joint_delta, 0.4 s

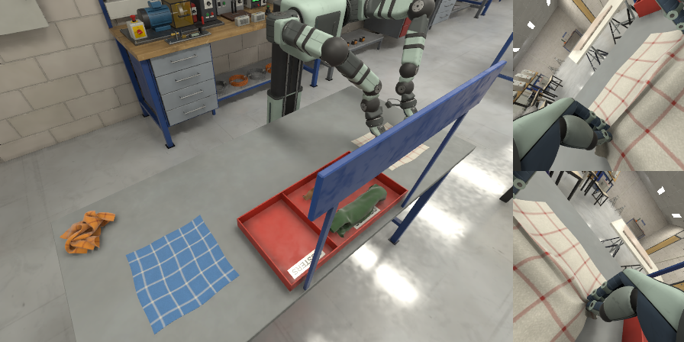R joints 94 4 48 81 43 27 -12, 563 -35 31, 0 -1 -100, 100 0 0, 0, tips 12 33 104, 18 42 106, 5 42 105, -11 38 102. L joints 106 12 21 94 17 24 -11, 560 167 31, 0 -1 -100, -100 0 0, 0, tips 13 -31 105, 18 -41 105, 3 -42 105, -11 -39 103. Torso joints 835. Base. Camera 963 -925 770, -58 39 -72, 56 83 -1

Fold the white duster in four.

R509504504504506488500500t504527486i498484492m499491495r500501500 L511502499503501486496500t504469484i497515492m501508496r500499500 B500500500
